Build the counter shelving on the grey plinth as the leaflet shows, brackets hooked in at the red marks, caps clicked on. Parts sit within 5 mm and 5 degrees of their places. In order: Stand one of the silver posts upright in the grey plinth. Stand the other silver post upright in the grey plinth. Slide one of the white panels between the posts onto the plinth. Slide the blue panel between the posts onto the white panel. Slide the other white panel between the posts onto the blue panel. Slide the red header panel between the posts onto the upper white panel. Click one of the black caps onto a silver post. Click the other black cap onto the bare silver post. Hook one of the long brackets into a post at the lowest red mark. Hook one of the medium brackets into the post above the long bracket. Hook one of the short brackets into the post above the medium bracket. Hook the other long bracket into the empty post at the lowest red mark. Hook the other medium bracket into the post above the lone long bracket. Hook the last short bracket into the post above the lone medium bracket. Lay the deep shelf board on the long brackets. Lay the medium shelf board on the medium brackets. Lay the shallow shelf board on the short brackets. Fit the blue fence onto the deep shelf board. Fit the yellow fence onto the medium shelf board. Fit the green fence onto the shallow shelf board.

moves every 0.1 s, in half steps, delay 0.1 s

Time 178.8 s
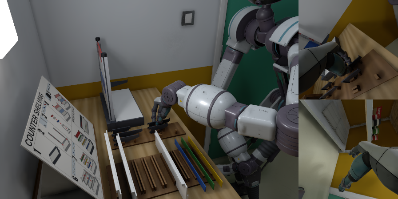C529 R607797525499573568400497502119t521486652i530630654m506630654e597684567 L504663480472596496527504404000t521453654i534432655m509432655e601601375

Lt502482493i498507496m499509495
L500498500t504472487i497513494m499514492
L501478501t504470487i497515494m499515492
L501454501t504471487m499516492
L496428507e492470497
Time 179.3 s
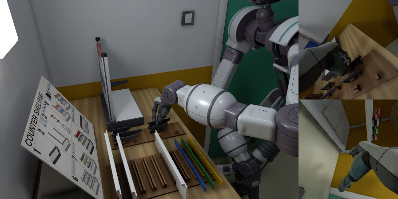C529 R607797525499573568400497502119t521486652i530630654m506630654e597684567 L504660480472596496527504404000t522450653i534432654m510433654e601599375

L490414518500498503500e479464504
L474426548500492506500m495515492e457474519
L461450574498488510500
L452464588498488510500
L450470593498490507500
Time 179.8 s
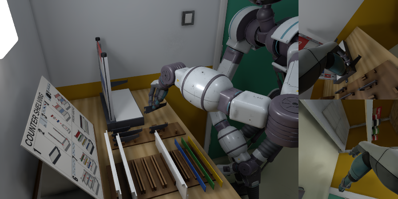C529 R607797525499573569400497502119t521486652i530630654m506630654e597684567 L497642492467594494532505406000t522450653i534433654m509433654e587594382

L450472593500492506500e418498568
L449470591e421492571
L449470591500498503500e424490574
L449472591499496501500
L449472591500496500500
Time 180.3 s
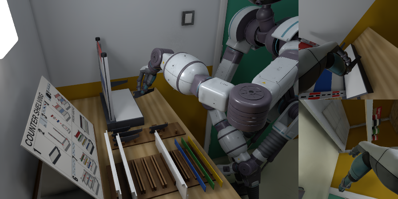C529 R607797525499573569400497502119t521486652i530630654m506630654e597685567 L483634517465593492537506407000t522450653i534433654m508433654e566593402

L448468593
L448470590501498501500
L448470590501496501500e446480588
L448468590503496500500e451476590
L446466588504496499500e455480591
